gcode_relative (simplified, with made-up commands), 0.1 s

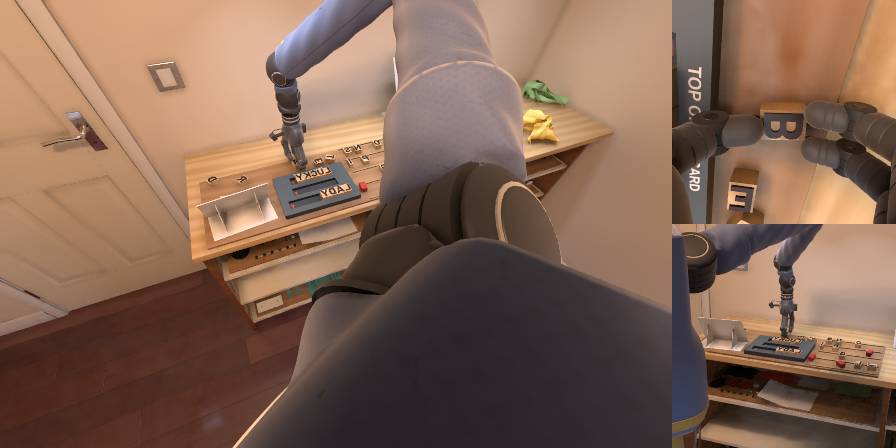R 670 -726 28, 1 0 -100, 87 -50 1, 29, tips 0 -27 158, 15 24 160, -15 24 160. Base. Head -59 51. Camera 95 -75 709, 32 -53 -78, -86 -52 0

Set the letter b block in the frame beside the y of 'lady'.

G91 G1 X-0.3 Y0.1 Z2.7 A0.0 B0.0 C0.0 S13.9
